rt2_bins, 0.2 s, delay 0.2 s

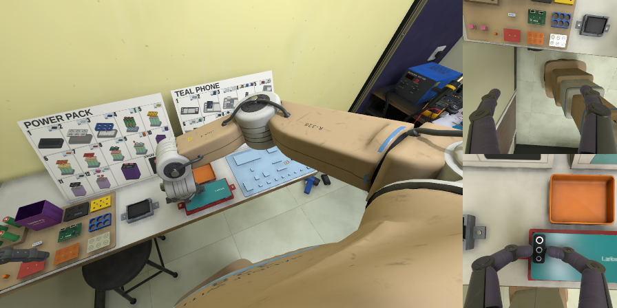R 423 -56 25, 34 -3 -94, -15 -99 -2, 19, tips 0 -18 130, 0 17 131. L 329 309 235, 0 0 -100, 0 -100 0, 126, tips 0 75 146, 0 -74 147. Base. Head -30 50. Camera 85 -37 618, 55 -33 -76, -51 -86 0

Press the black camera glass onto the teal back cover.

0 130 128 126 126 128 128 247 128 130 128 128 125 128 128 128 128 128 128 128 0 128 128 128 128 128 128 128 128 128 128 128
